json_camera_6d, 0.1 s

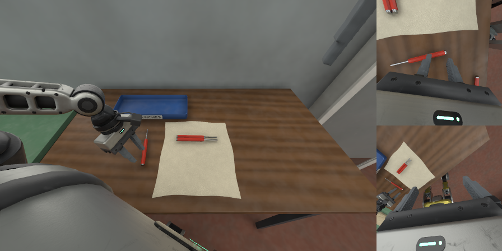R 259 -81 179, 0 66 75, 89 34 -30, 110. L -170 90 453, 29 71 64, -35 70 -62, 38. Base. Head 27 49. Camera 1308, 0 -66 -75
{"right": {"position": [0.259, -0.081, 0.179], "rotation": [0.451, -0.670, 0.590, 0.893, 0.340, -0.296], "gripper": 0.110}, "left": {"position": [-0.170, 0.090, 0.453], "rotation": [0.891, 0.044, -0.451, -0.350, 0.699, -0.624], "gripper": 0.038}, "base": [0.000, 0.000, 0.000], "head": [0.466, 0.849]}

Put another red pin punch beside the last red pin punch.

{"right": {"position": [0.259, -0.081, 0.179], "rotation": [0.451, -0.670, 0.590, 0.893, 0.339, -0.297], "gripper": 0.110}, "left": {"position": [-0.203, 0.100, 0.443], "rotation": [0.847, 0.051, -0.529, -0.415, 0.684, -0.599], "gripper": 0.040}, "base": [0.000, 0.000, 0.000], "head": [0.466, 0.849]}
